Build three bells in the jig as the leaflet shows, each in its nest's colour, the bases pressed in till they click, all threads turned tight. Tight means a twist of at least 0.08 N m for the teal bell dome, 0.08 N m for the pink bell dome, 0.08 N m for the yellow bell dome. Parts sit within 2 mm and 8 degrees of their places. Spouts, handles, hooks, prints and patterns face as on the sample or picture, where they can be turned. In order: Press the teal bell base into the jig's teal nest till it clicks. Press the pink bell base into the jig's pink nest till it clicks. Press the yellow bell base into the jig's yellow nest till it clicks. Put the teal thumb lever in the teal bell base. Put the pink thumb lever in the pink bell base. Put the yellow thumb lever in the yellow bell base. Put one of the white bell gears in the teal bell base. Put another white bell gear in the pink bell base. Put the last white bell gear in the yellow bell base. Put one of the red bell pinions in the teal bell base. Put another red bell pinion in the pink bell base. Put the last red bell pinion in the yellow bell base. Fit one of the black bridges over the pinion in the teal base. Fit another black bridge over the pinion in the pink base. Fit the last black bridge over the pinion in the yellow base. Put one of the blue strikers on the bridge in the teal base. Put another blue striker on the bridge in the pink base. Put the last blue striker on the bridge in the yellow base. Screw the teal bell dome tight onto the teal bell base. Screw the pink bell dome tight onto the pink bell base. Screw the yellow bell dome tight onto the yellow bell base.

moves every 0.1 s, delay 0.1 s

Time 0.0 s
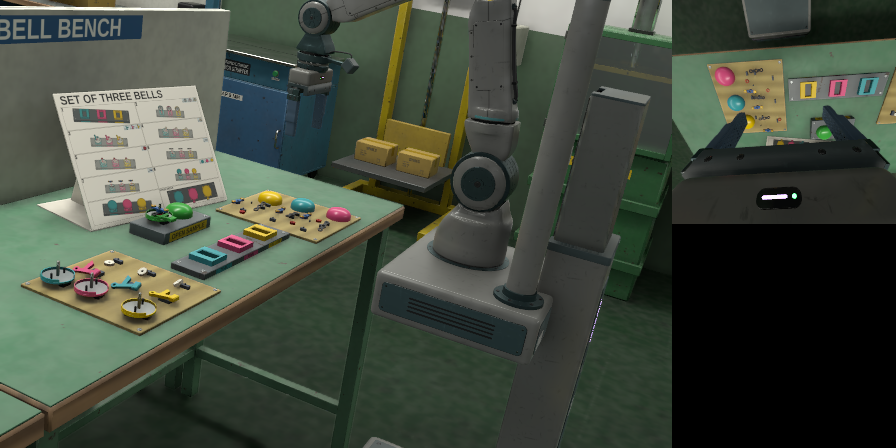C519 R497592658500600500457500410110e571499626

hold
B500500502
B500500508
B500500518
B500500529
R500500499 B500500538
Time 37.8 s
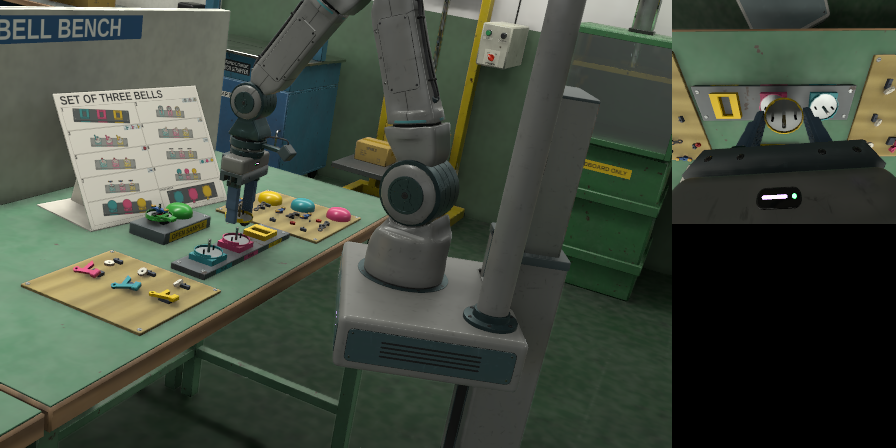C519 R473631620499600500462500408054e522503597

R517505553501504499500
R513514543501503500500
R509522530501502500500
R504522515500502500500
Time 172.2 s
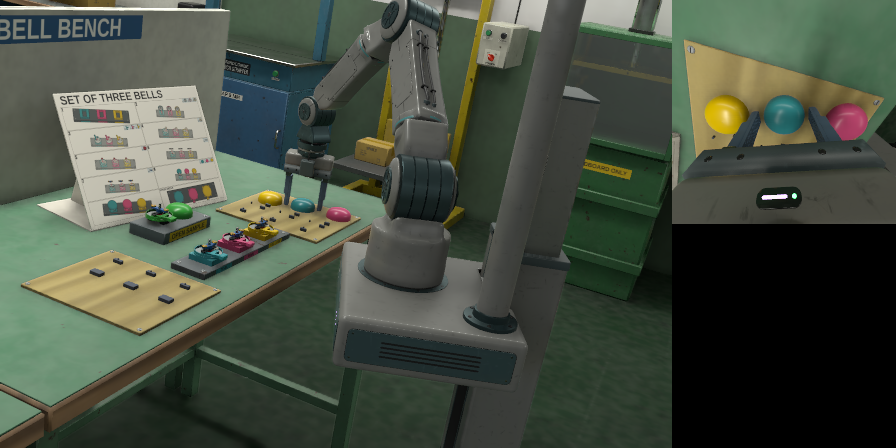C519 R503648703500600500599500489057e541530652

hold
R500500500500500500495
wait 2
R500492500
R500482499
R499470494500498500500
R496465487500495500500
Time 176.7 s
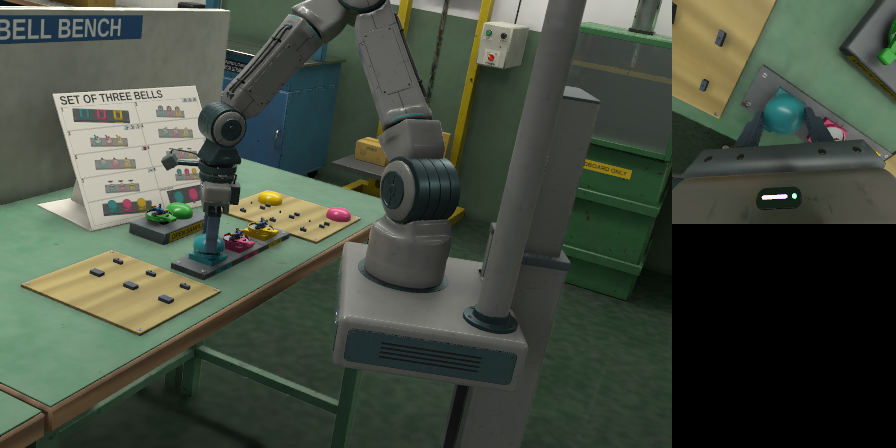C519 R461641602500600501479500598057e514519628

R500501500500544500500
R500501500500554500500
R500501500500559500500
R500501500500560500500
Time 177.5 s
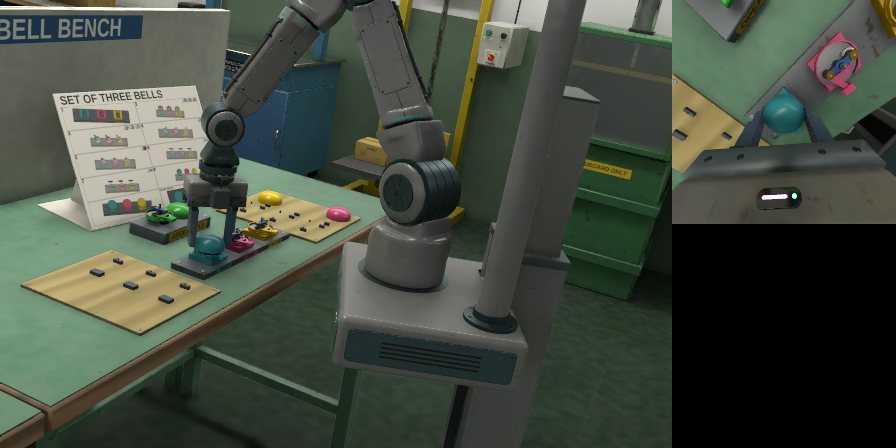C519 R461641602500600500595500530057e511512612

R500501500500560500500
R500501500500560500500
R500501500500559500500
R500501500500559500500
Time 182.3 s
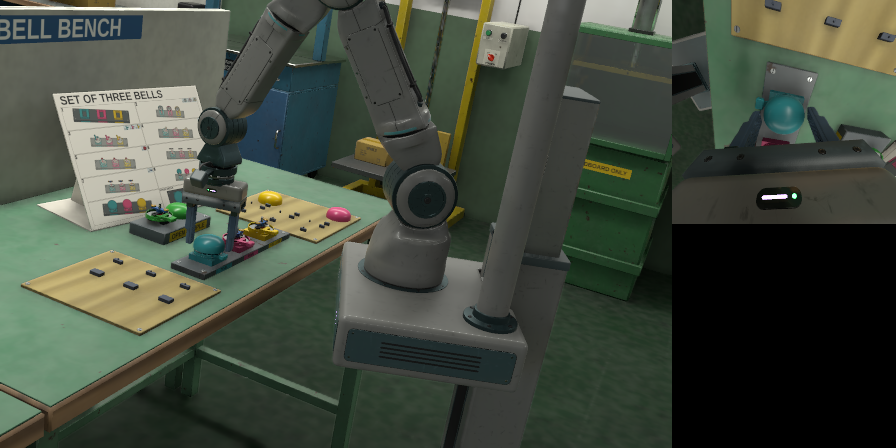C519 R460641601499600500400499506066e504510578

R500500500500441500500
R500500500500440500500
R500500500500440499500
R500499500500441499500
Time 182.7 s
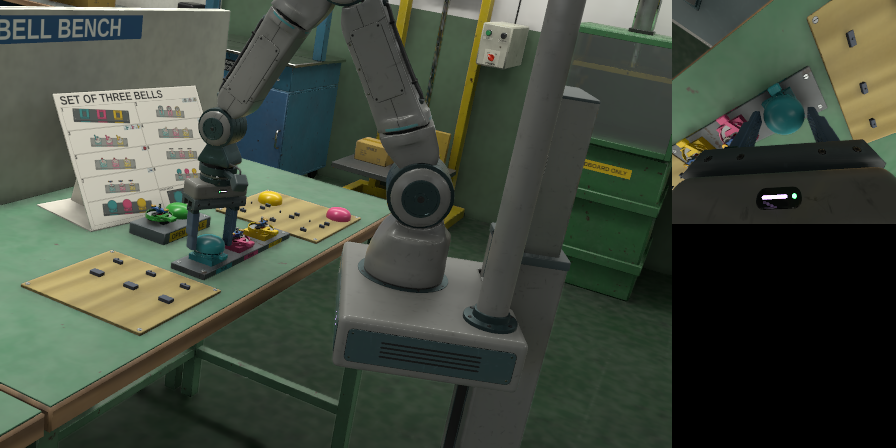C519 R461641601499600500429499430066e506509585

R500500500500441500500
R500500500500441500500
R500500500500441500500
R500500500500441500500
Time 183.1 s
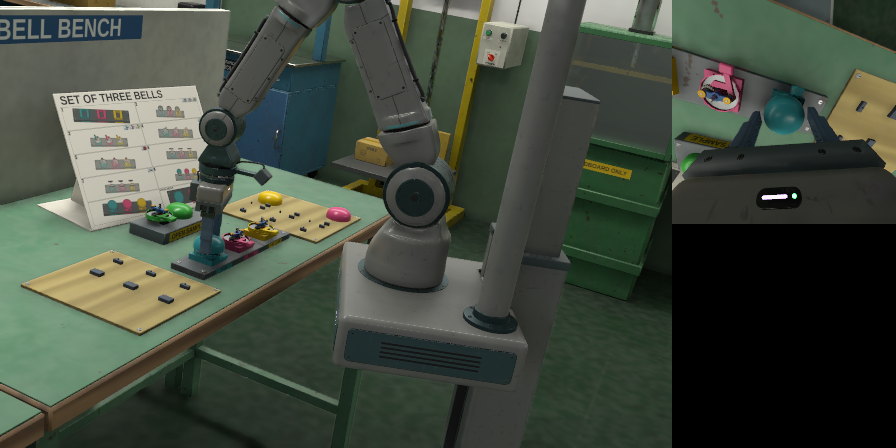C519 R461641601500600500503500400066e507509591

R501500501500440500500
R501500501500440500500
R500500500500441500500
R500500500500441500500
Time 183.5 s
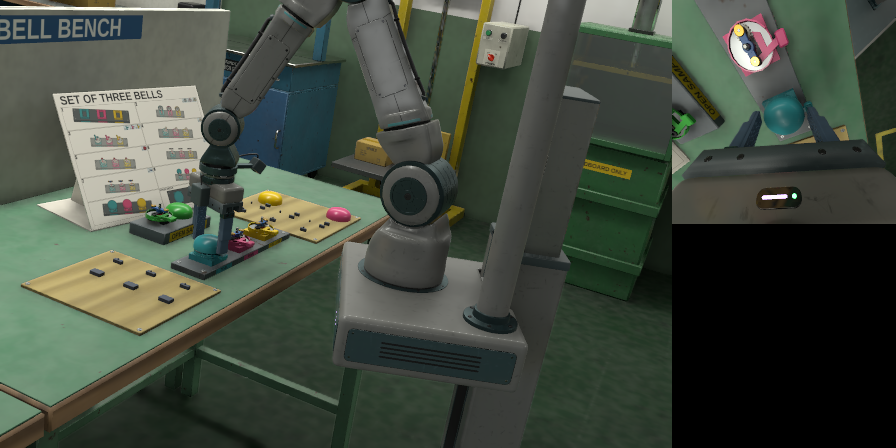C519 R461641602500600500576501436066e509509598

R500500500500441500500
R500500500500441500500
R500500500500441500500
R500500500500440500500
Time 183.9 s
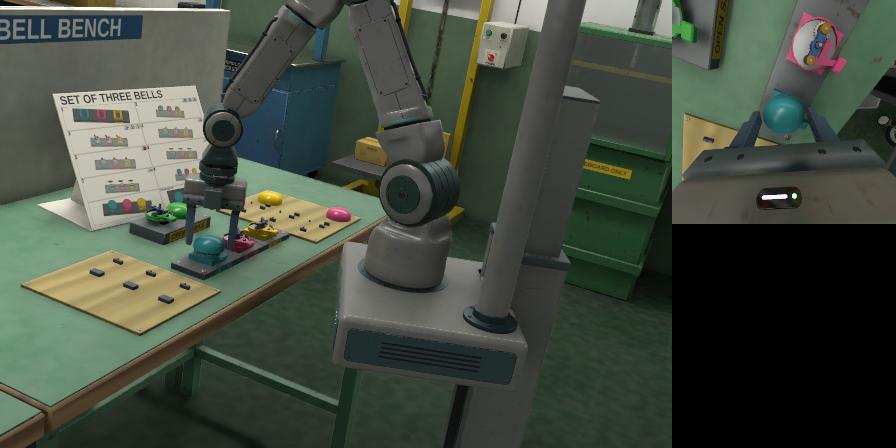C519 R461641602500600501599500513066e510510604

R500500500500440500500
R500500500500441500500
R500500500500441500500
R500500500500441500500
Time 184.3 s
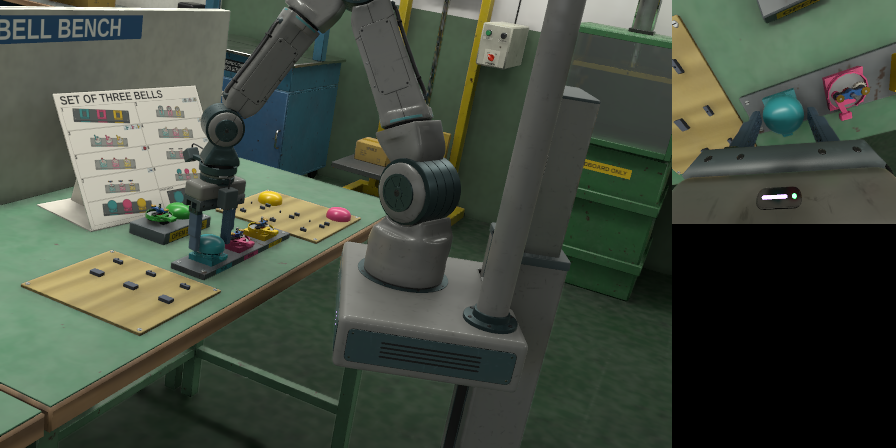C519 R461641602500600501557499582066e511512612

R500500500500441500500
R500500500500454500500
R500500500500475500500
hold
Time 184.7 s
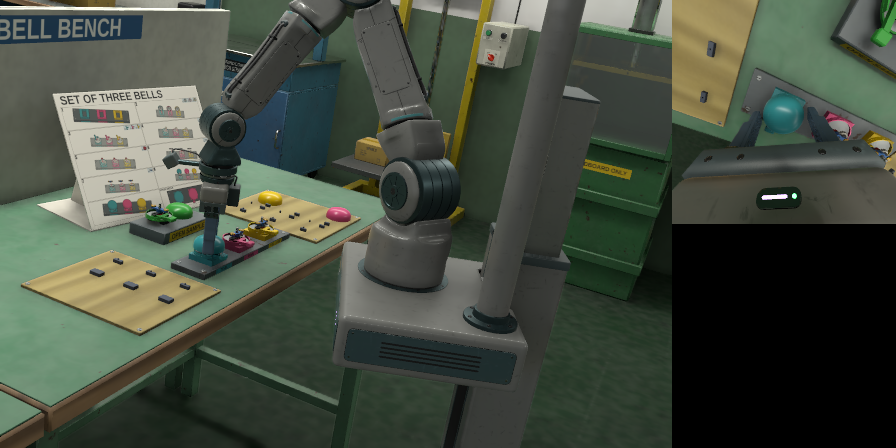C519 R461641602500600501489499599066e513515620

hold
R500500500500501500487
hold
hold
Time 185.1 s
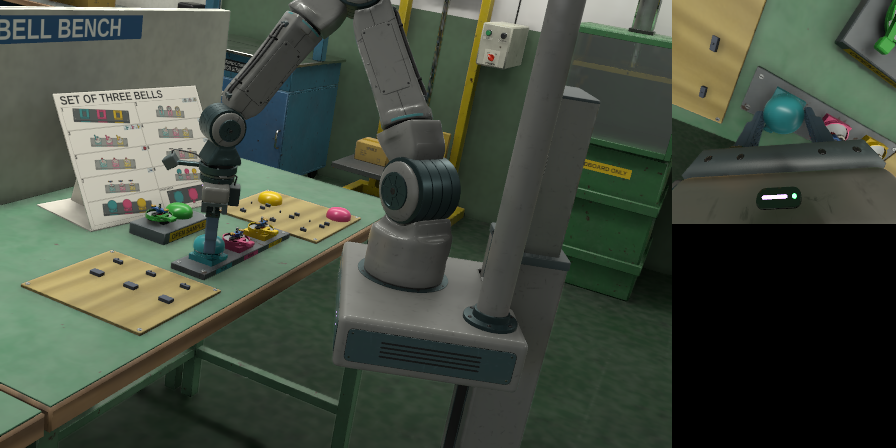C519 R461641602500600501487499599057e513515621

hold
R500500500500512500494
R500500500500534500500
R500500500500552500500
R500500500500559500500
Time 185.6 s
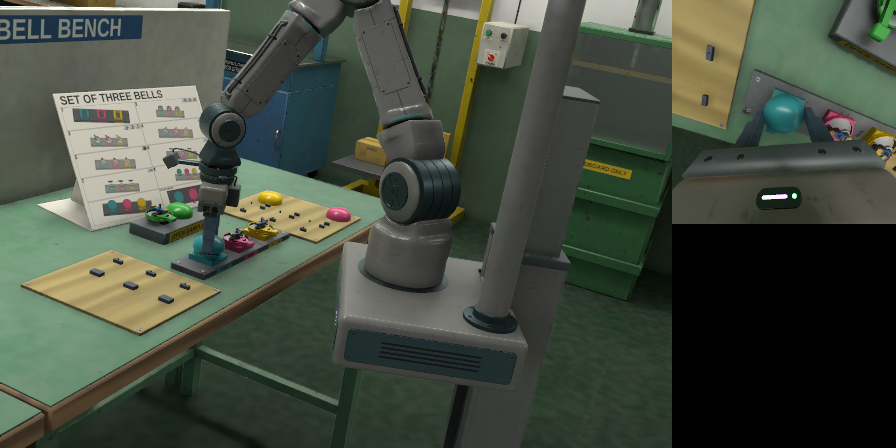C519 R461641602500600501507499600057e512514619

R500500500500559500500
R500500500500559500500
R500500501500559500500
R500500501500560500500
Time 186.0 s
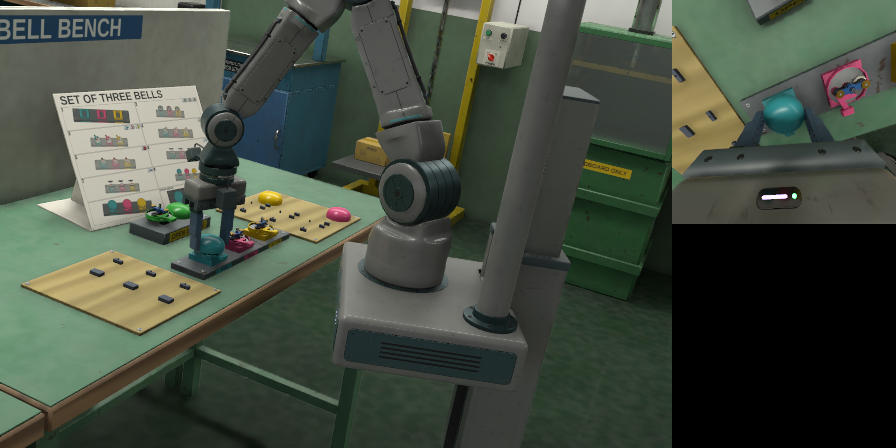C519 R461641602500600501578499563057e511512610

R500500501500560500500
R500500501500560500500
R500500501500559500500
R500500501500559500500
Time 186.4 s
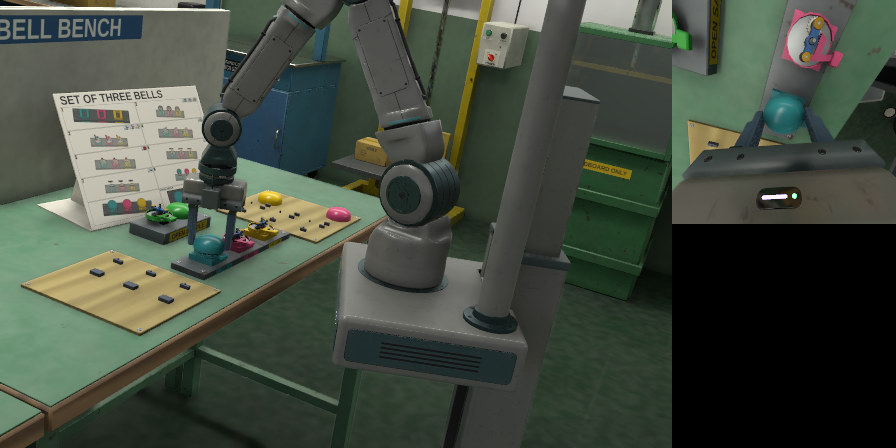C519 R461641601500600500599500484057e509510603

R501500501500559500500
R501500501500560500500
R501500501501560500500
R501500501501559500500
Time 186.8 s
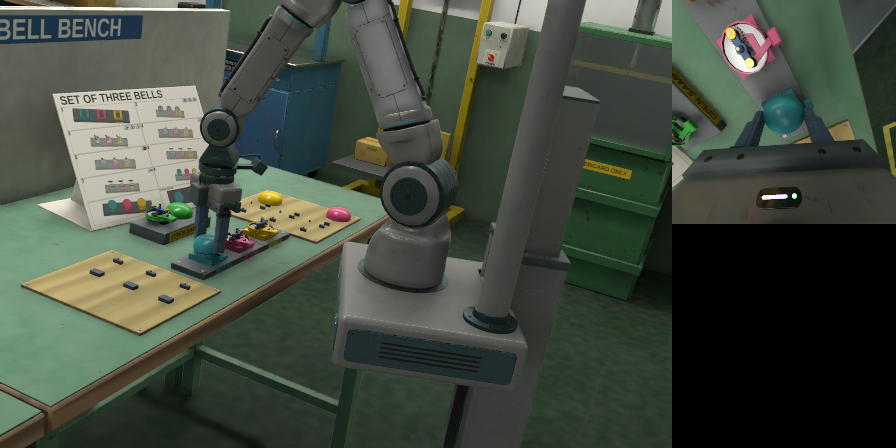C519 R460641601500600500555500416057e508509596

R501500501500559500500
R501500500500559500500
R501500500500559499500
R501500500500559499500
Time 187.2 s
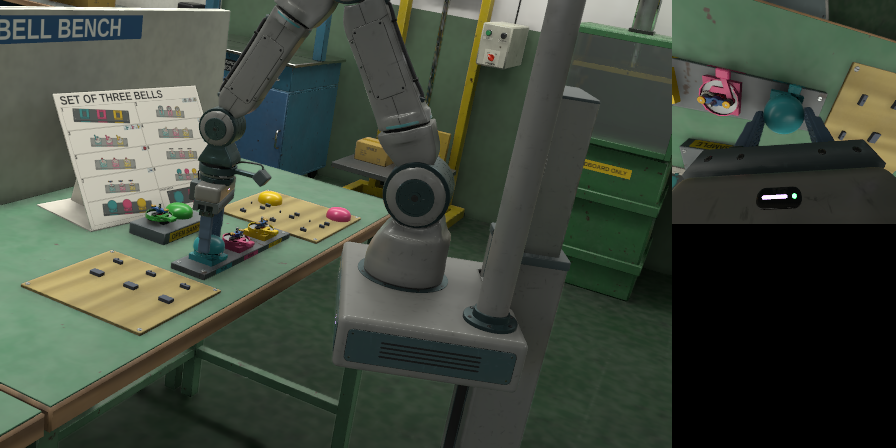C519 R460641601499600500475499403057e507509590

R501500500500559500500
R501500500500559500500
R501500500500560499500
R501500500500560499500
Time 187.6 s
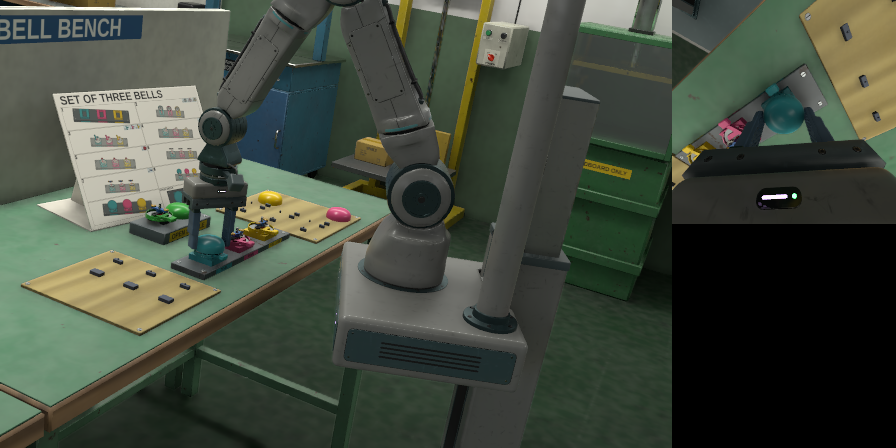C519 R460641601499600500412499453057e505509584

R501500500500559500500
R501500500500559500500
R500500500500559500500e497503486
R500500500500559500500
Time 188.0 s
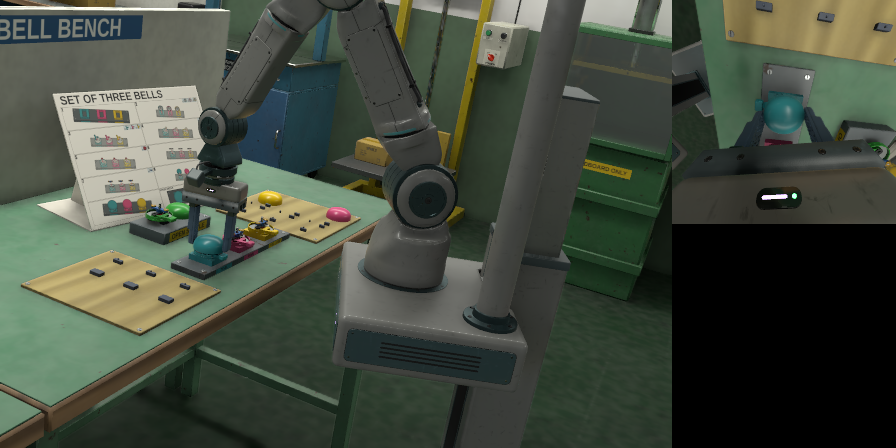C519 R460641601499600500406499534057e504510577

R500500500500559500500
R500500500500560500500
R500500500500560500500
R500500500500559500500
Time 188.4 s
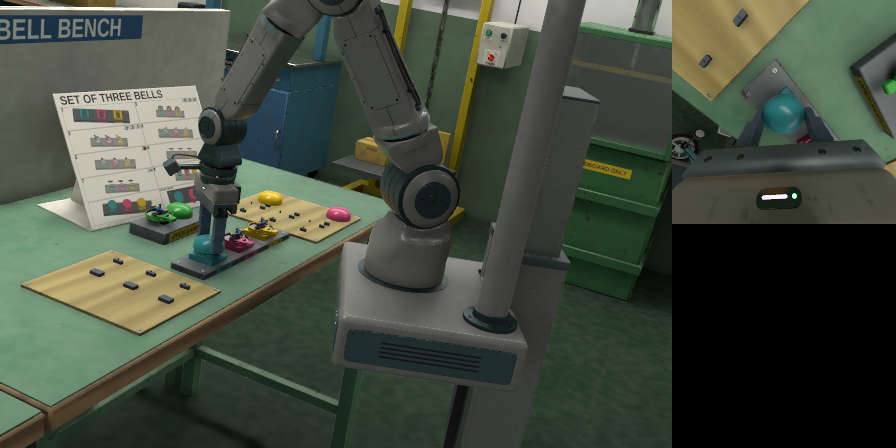C519 R460641601499600500462500593057e502512570

R500500500500559500500
R500500500500559500500
R500500500500547500500
R500500501500525500500
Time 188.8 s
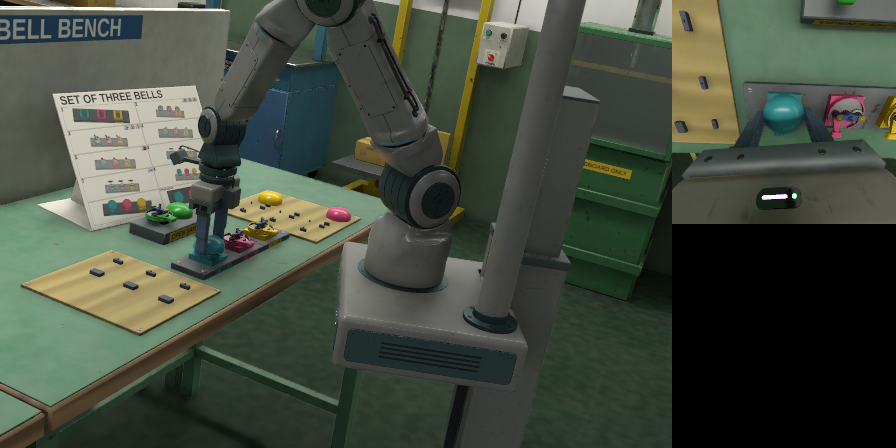C519 R460641601500600500543501590057e500515561

hold
hold
R500500501500499500510
R500500501500499500509
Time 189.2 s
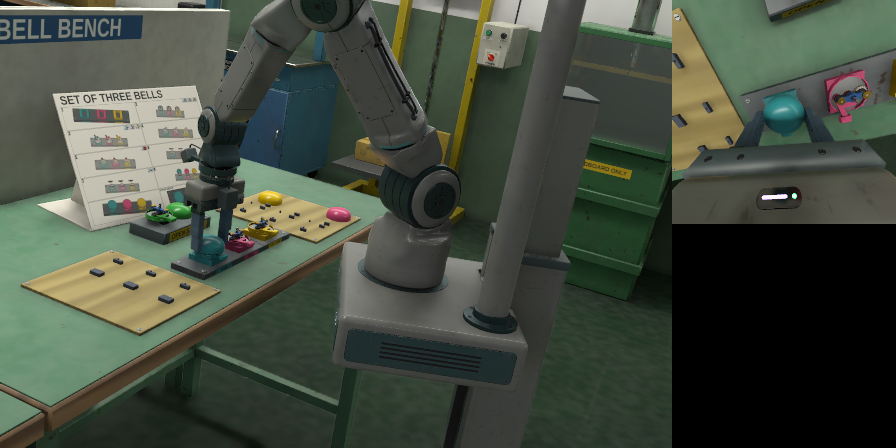C519 R460641601500600499562501579057e499516558

hold
hold
R500500499500496500500
R500500499500477500500
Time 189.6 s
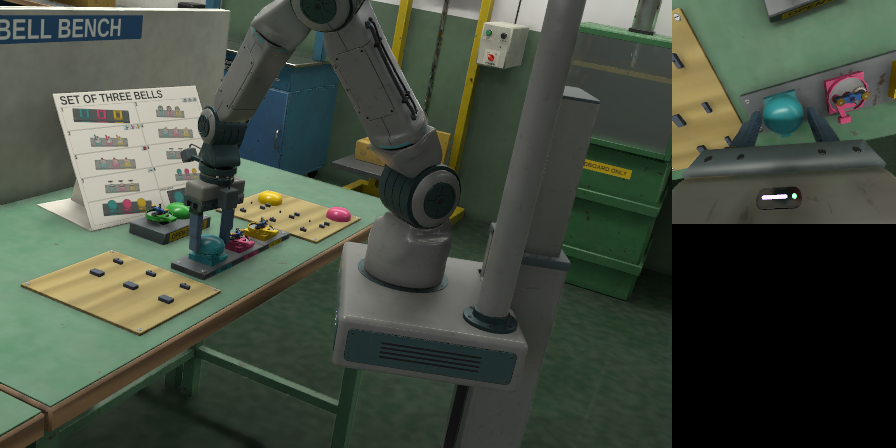C519 R460641601500600500561501579066e499516559

R500500500500456500500
R500500500500444500500
R500500500500441500500
R500500500500440500500
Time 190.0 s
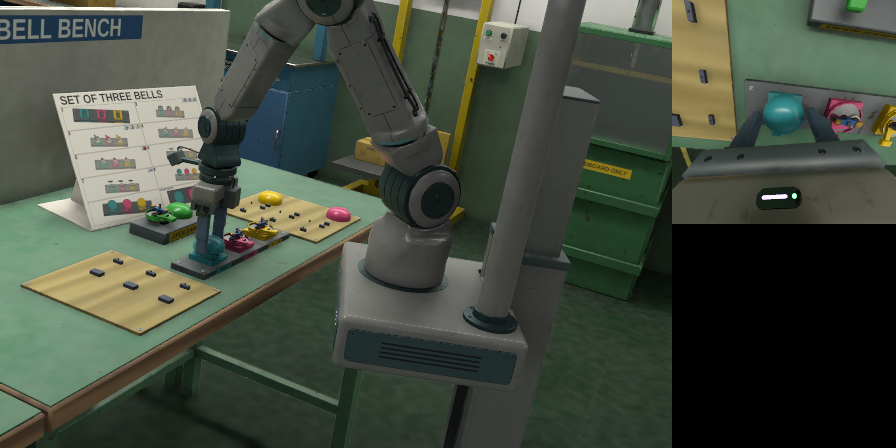C519 R460641601500600500516500599066e500514564

R500500500499440500500
R500500500499441500500
R500499500500441500500
R500499500500441500500
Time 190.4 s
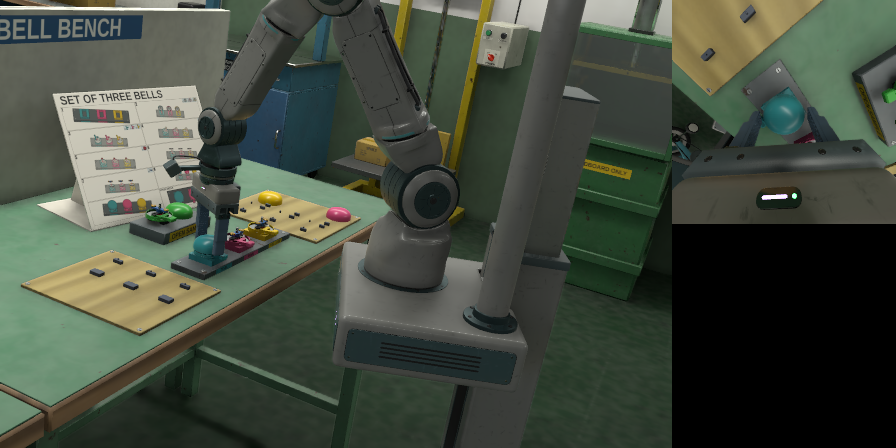C519 R460641601500600499437500578066e502511573

R500500500500441500500
R500500501500441500500
R500500500500440500500
R500500500500440500500
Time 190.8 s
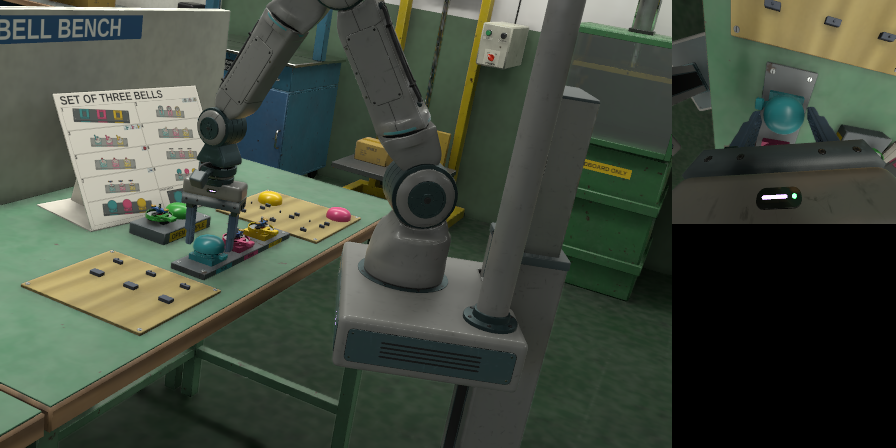C519 R460641601500600500400500506066e504510579

R500500500500441500500
R501500500500441500500
R501500500500441500500
R500500500500441500500
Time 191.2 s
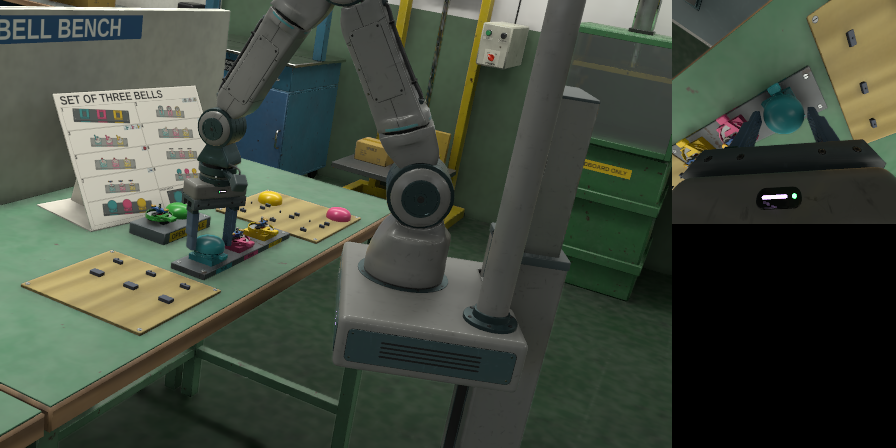C519 R460641601499600500428500430066e506509586

R500500500500441500500
R500500500500440500500
R500500500500440500500
R500500500500441500500
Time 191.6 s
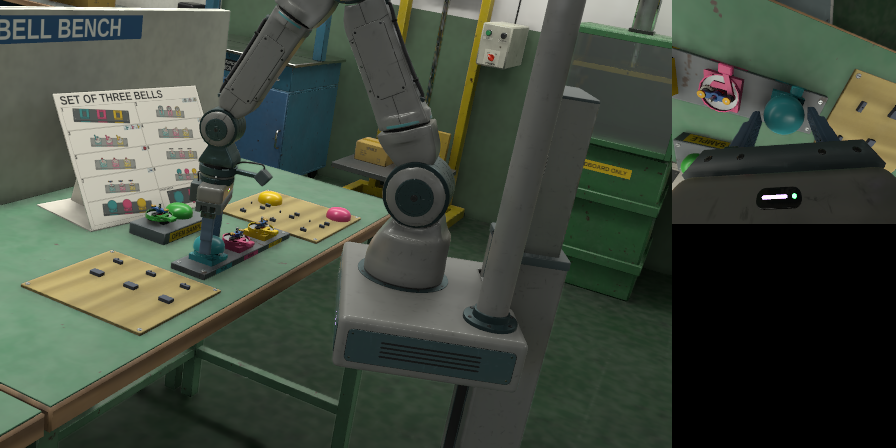C519 R461641601499600500504500400066e507509592

R500500500500441500500
R500500500500441500500
R500500501500441500500
R500500500500441500500
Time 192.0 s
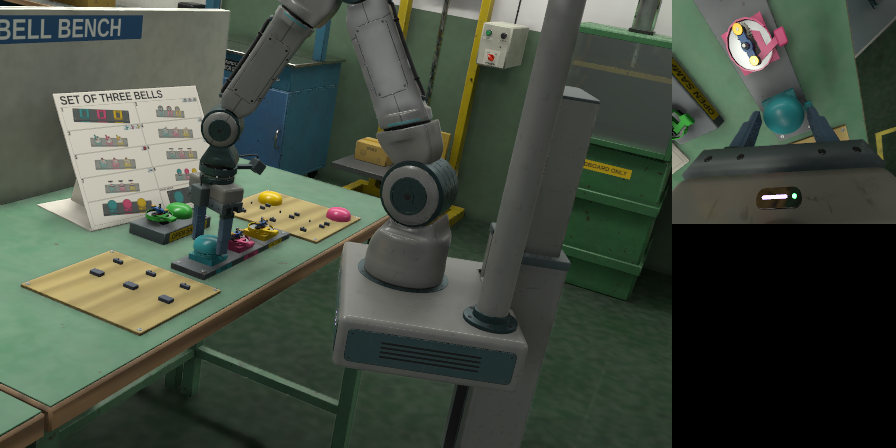C519 R461641602500600500576500435066e509509599

R500500500500440500500
R500500500500440500500
R500500500500441500500
R500500500500441500500e503503514
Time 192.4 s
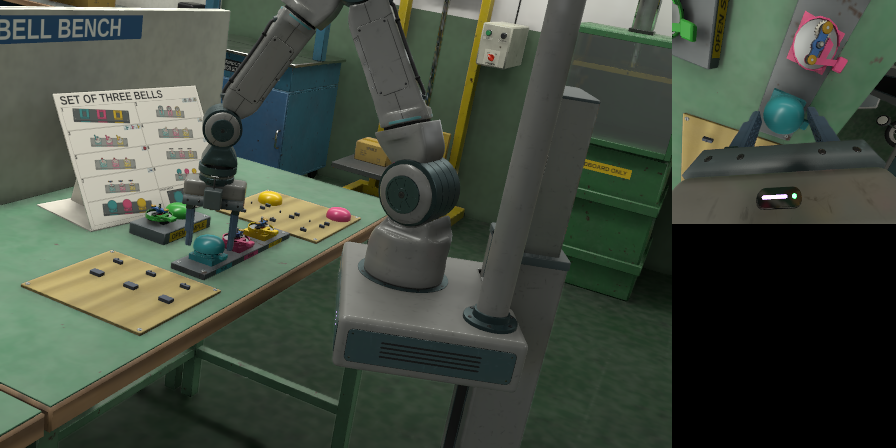C519 R461641602500600500599500513066e510511606

R500499500500441500500
R500500500500441500500
R500500501500441500500
R500500500500441500500
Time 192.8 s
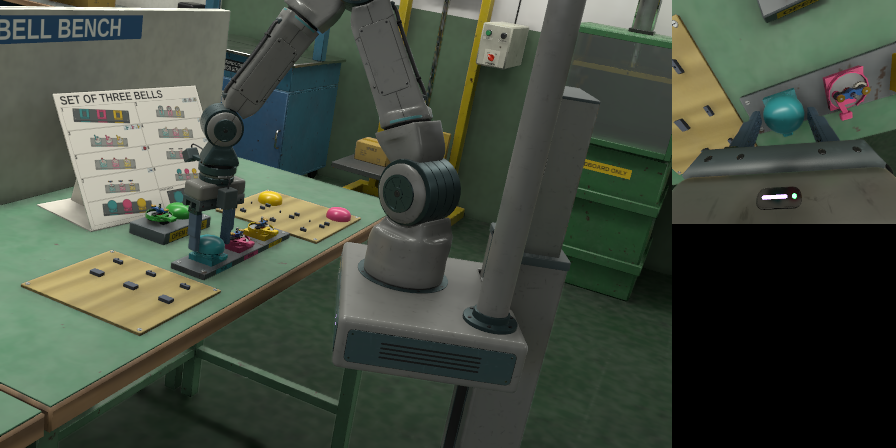C519 R461641602501600501557499582066e511512612

R500500500500445500500
R500500500500464500500
R500500500499485500500
hold
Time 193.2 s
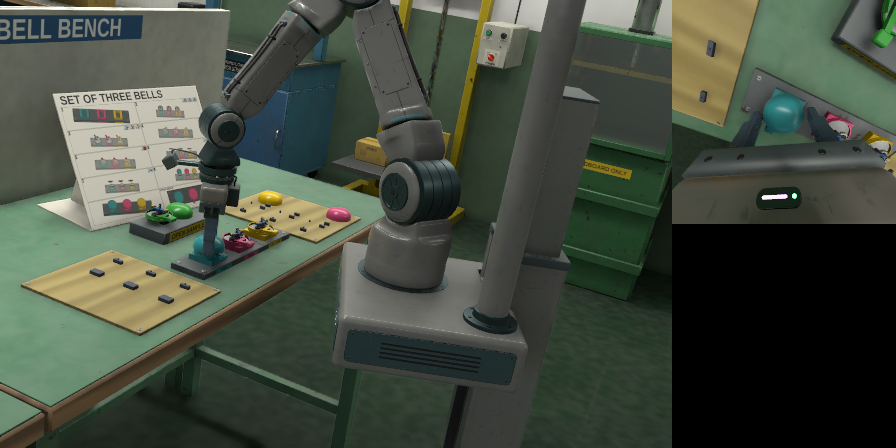C519 R461641602501600501490499599066e512515620

R500500500500500500487
hold
hold
hold
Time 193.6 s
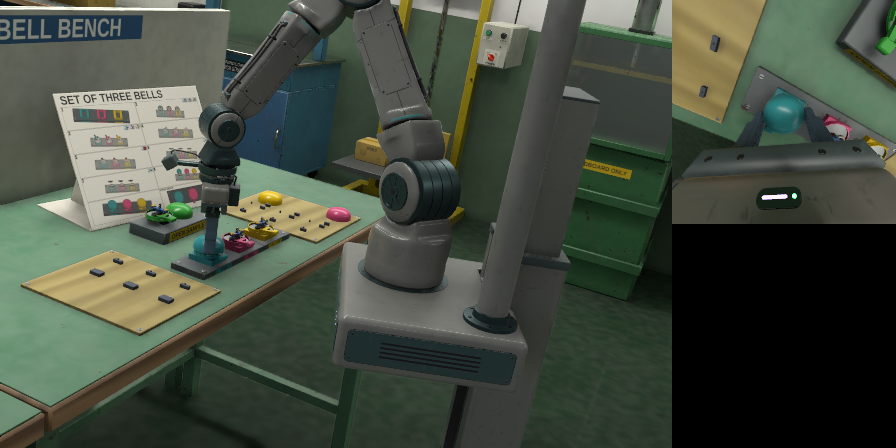C519 R461641602501600501487499599057e513515620

R500500500500503500494
R500500500500512500500
R500501500500525500500
R500501500500541500500
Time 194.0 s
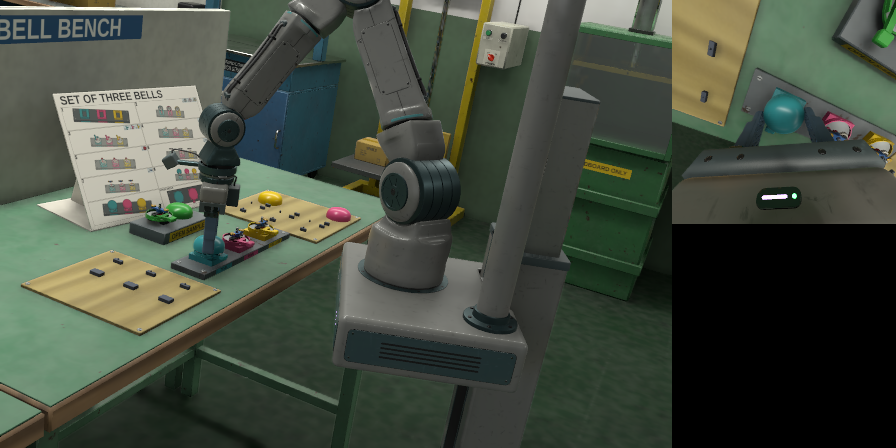C519 R461641602501600500497500600057e512515620

R500501500500552500500
R500501500500558500500
R500501500500559500500
R500501500500560500500
